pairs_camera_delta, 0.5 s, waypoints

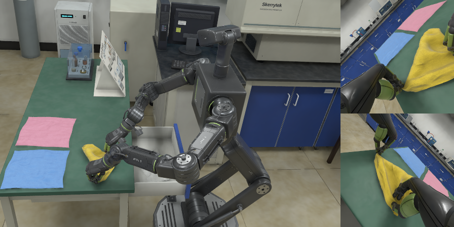R -266 195 1678, -9 83 55, -90 17 -40, 10, tips 16 35 123, 23 60 125, 6 60 124, -10 41 63, -21 40 57. L -317 287 1510, -10 83 55, 98 17 -8, 0, tips 14 -42 124, 26 -46 124, 7 -47 126, -10 -43 56, -22 -42 51. Base. Camera 1918, 9 -83 -55

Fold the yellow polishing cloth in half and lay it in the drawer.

R: position x=-6 y=+3 z=-1 rotation rx=+0.2 ry=+0.1 rz=-0.1 grip=-10 thumb thumb_x=+1 thumb_y=+17 thumb_z=-6 index index_x=-1 index_y=-10 index_z=-3 middle middle_x=+0 middle_y=-9 middle_z=-3 ring ring_x=+0 ring_y=+2 ring_z=-5 little little_x=+1 little_y=+1 little_z=-4 | L: position x=+0 y=+0 z=+0 thumb thumb_x=+5 thumb_y=-28 thumb_z=-14 index index_x=-7 index_y=+13 index_z=-6 middle middle_x=-3 middle_y=+14 middle_z=-9 ring ring_x=+0 ring_y=+0 ring_z=+0 little little_x=+0 little_y=+0 little_z=+0 | base forward=+0 left=+0 turn_left=+0.0
